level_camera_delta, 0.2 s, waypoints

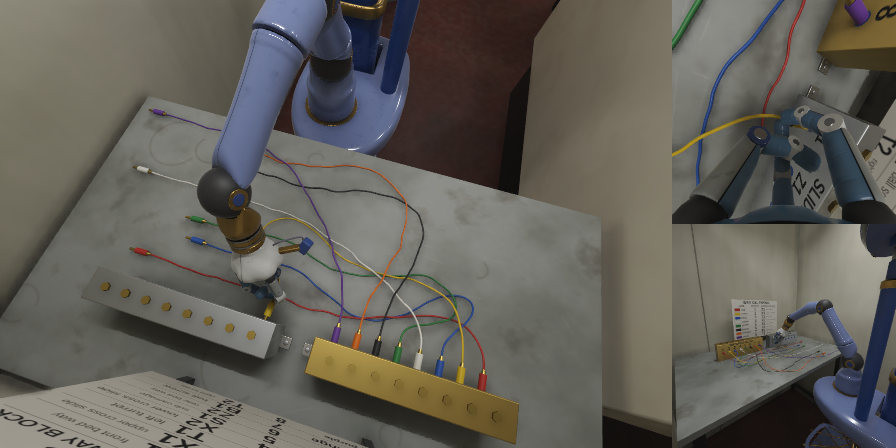R -112 618 82, 16 87 -46, -39 -37 -84, 11, tips 0 29 101, 7 0 142, -5 0 142. Base. Camera 676, 2 94 35, 100 -2 0

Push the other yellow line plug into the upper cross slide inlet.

R499500495500500500502t500500502i488497493m515494490
